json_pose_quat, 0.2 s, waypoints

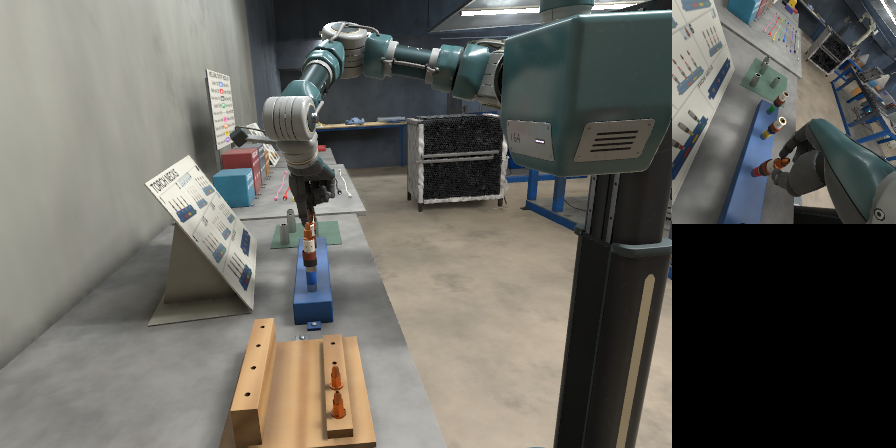R 476 -119 962, 0 1 -100, -28 -96 0, 8, tips 15 30 124, 15 64 125, 6 43 73, -10 40 66, -22 40 59. Base. Camera 471 667 1180, -6 -96 -29, -100 8 -5
{"arm": {"position": [0.476, -0.119, 0.962], "rotation": [0.003, -0.990, 0.143, 0.001], "gripper": 0.008, "thumb": [0.015, 0.030, 0.124], "index": [0.015, 0.064, 0.125], "middle": [0.006, 0.043, 0.073], "ring": [-0.010, 0.040, 0.066], "little": [-0.022, 0.040, 0.059]}, "base": [0.000, 0.000, 0.000]}

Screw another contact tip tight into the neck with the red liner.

{"arm": {"position": [0.474, -0.120, 0.962], "rotation": [0.003, -0.994, -0.105, 0.002], "middle": [0.006, 0.043, 0.074], "ring": [-0.010, 0.040, 0.065]}}
